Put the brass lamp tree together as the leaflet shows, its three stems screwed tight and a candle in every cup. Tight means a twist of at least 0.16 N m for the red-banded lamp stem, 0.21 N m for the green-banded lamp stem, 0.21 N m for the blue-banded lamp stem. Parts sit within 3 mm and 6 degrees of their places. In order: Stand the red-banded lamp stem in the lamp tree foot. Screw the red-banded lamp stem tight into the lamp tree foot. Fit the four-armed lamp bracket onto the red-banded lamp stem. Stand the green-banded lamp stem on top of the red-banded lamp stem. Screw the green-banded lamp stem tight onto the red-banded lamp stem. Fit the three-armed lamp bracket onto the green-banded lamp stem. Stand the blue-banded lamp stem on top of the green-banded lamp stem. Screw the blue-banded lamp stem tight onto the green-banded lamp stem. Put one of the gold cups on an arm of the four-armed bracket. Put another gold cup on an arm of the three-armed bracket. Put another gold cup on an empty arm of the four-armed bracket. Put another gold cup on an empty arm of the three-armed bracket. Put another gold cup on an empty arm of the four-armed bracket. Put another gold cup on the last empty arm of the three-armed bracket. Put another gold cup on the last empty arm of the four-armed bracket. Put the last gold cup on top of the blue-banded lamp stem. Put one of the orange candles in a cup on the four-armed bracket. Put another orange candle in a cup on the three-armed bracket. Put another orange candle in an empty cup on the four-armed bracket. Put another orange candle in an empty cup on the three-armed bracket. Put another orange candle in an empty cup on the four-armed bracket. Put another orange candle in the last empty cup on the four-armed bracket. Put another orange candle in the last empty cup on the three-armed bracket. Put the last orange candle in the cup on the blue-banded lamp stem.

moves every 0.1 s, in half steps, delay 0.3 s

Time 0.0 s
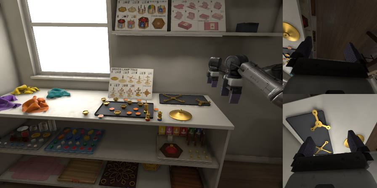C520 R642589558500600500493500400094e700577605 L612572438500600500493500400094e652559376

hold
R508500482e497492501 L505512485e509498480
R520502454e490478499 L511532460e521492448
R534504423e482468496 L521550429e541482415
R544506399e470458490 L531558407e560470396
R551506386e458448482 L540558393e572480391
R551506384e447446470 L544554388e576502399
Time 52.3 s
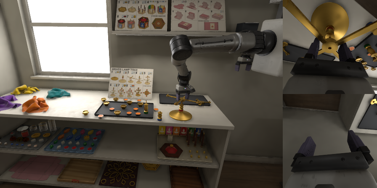C520 R717566591500600500402500481094e797523577 L576609521500600499402500481056e550512462

L500518500
L500518500
L499518502
L500516500
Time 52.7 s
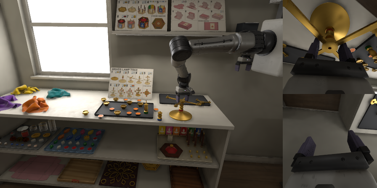C520 R717566591500600500402500481094e797523577 L576612521500600499402500481056e550513464

L498508499
hold
hold
L500500500500500500516
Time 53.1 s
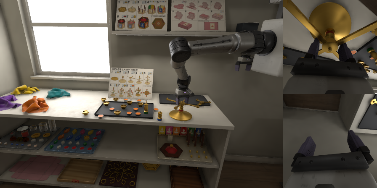C520 R717566591500600500402500481094e797523577 L576616521500600499402500481056e550515466

hold
hold
hold
hold
hold
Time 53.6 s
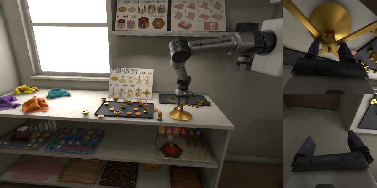C520 R717566591500600500402500481094e797523577 L576616521500600500402500481066e550515466

L500498500
L497482501
L491464501500496500500
L472454503500486500500
L448454506500474500500
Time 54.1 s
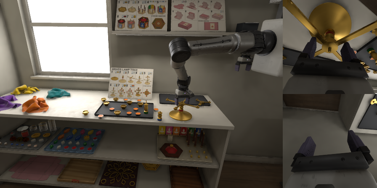C520 R717566591500600500402500481094e797523577 L576615521500600500402500481072e550514465

L418460506500460500500
L397470506500448500500
L383486503500438500500
L377502503500434500500
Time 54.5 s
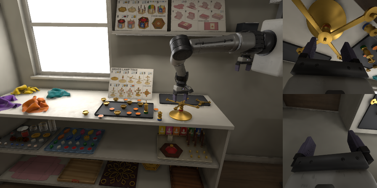C520 R717566591500600500402500481094e797523577 L565605522500600500407500463072e551510458

L377512503500434500500
L377516508500436500500
L380520513499440502500
L385524517499450502500e496520564
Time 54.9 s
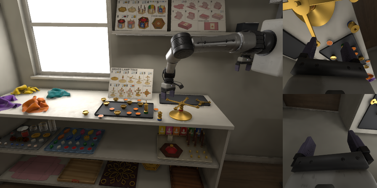C520 R717566591500600500402500481094e797523577 L539605522501600500434500425072e551509458

L405524515501468503500
L425516515501484503500
L460512506
hold
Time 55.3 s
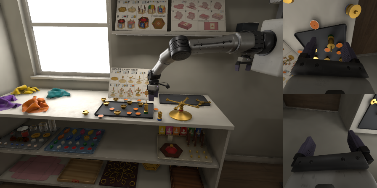C520 R717566591500600500402500481094e797523577 L518609525501600500463500407072e550514470

L500502500
hold
L500504500500500500480
L503518499
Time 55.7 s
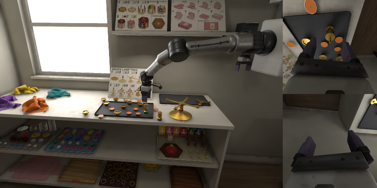C520 R717566591500600500402500481094e797523577 L511610526500600500467500405072e550516474

L503534499
L501544498
L501548498
L500546500
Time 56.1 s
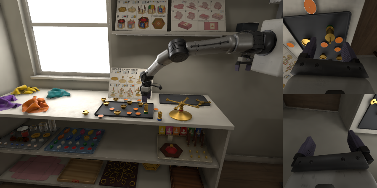C520 R717566591500600500402500481094e797523577 L511614526501600500467500405068e551517476

L500538500
L500526500
L500518500
hold
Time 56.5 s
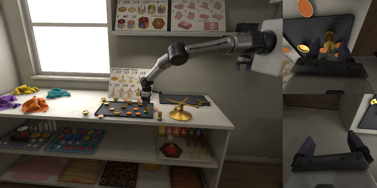C520 R717566591500600500402500481094e797523577 L511623526501600500467500405052e552523481

hold
hold
L500500500500500500468
hold
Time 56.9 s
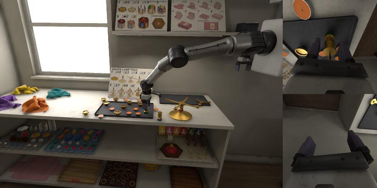C520 R717566591500600500402500481094e797523577 L511626526500600500467500406052e553525482

hold
hold
hold
hold
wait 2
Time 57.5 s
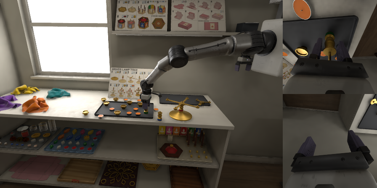C520 R717566591500600500402500481094e797523577 L511626526500600500467500406032e553525482

L500496500
L507476498500494500500
L516452497500488500500
L537428496500474500500
L561416493500460500500
